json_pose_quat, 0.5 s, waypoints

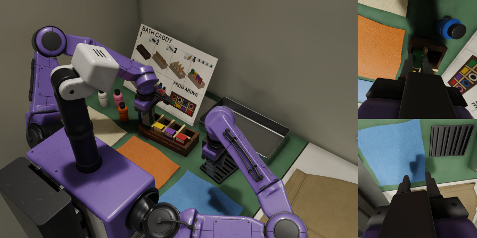R 357 -206 162, 0 0 -100, 100 1 0, 39. L 439 164 84, 0 0 -100, 99 10 0, 23. Base. Camera -251 -552 1062, 55 45 -70, 63 -78 0
{"right": {"position": [0.357, -0.206, 0.162], "rotation": [0.001, 0.704, 0.710, -0.001], "gripper": 0.039}, "left": {"position": [0.439, 0.164, 0.084], "rotation": [0.000, 0.669, 0.743, -0.001], "gripper": 0.023}, "base": [0.000, 0.000, 0.000]}

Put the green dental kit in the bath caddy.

{"left": {"position": [0.439, 0.164, 0.080], "rotation": [0.001, 0.669, 0.743, 0.000], "gripper": 0.018}}
